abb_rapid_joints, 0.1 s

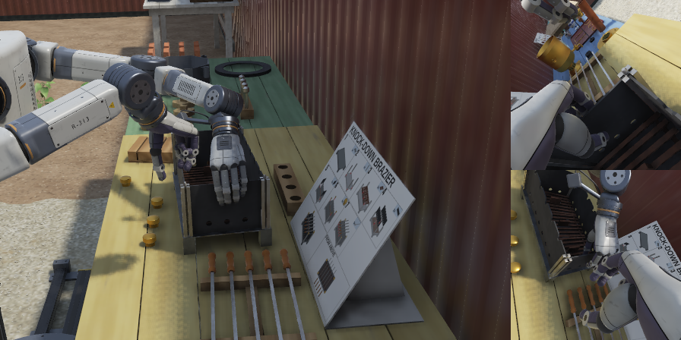R joints 76 81 -61 116 101 -69 -11, 468 -313 254, 0 -1 -100, 70 71 0, 46, tips 15 16 125, 24 77 125, 6 77 125, -10 40 66, -21 39 60. L joints 82 -4 -86 55 109 -54 -49, 573 -207 133, 6 -12 -99, 11 99 -12, 20, tips 15 -29 124, 19 -65 126, 4 -64 125, -13 -66 122, -28 -65 109. Torso joints 653. Base. Camera 501 -1454 732, 11 91 -39, 99 -12 -2
T_ROB_R: MoveAbsJ [76.0,81.0,-60.7,116.1,101.1,-68.5,-10.5], vmax, fine, tool0;
T_ROB_R: g_MoveTo 46.0;
T_ROB_R: Set_thumb [14.8,16.3,124.9];
T_ROB_R: Set_index [23.8,77.4,125.3];
T_ROB_R: Set_middle [6.2,77.2,125.4];
T_ROB_R: Set_ring [-10.2,39.9,66.0];
T_ROB_R: Set_little [-21.3,39.0,59.7];
T_ROB_L: MoveAbsJ [81.5,-4.0,-86.1,54.7,108.7,-53.5,-48.7], vmax, fine, tool0;
T_ROB_L: g_MoveTo 20.4;
T_ROB_L: Set_thumb [15.0,-28.8,124.3];
T_ROB_L: Set_index [19.0,-64.7,125.5];
T_ROB_L: Set_middle [4.3,-63.8,124.8];
T_ROB_L: Set_ring [-13.3,-65.6,121.8];
T_ROB_L: Set_little [-28.4,-65.3,109.3];
Set_torso [653.5];
Set_base [0.0,0.0,0.0];

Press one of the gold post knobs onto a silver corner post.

T_ROB_R: MoveAbsJ [73.5,79.4,-61.4,118.6,103.5,-66.9,-16.4], vmax, fine, tool0;
T_ROB_R: g_MoveTo 46.1;
T_ROB_R: Set_thumb [14.9,16.1,124.9];
T_ROB_R: Set_index [23.8,77.5,125.3];
T_ROB_R: Set_middle [6.2,77.3,125.4];
T_ROB_R: Set_ring [-10.2,40.0,66.0];
T_ROB_R: Set_little [-21.1,38.9,59.7];
T_ROB_L: MoveAbsJ [84.0,-3.6,-84.6,55.9,108.8,-55.6,-46.5], vmax, fine, tool0;
T_ROB_L: g_MoveTo 21.5;
T_ROB_L: Set_thumb [15.2,-28.6,124.3];
T_ROB_L: Set_index [20.8,-65.2,125.5];
T_ROB_L: Set_middle [4.4,-63.6,124.9];
T_ROB_L: Set_ring [-12.4,-65.4,121.8];
T_ROB_L: Set_little [-27.4,-67.9,109.3];
Set_base [0.0,-0.2,0.0];
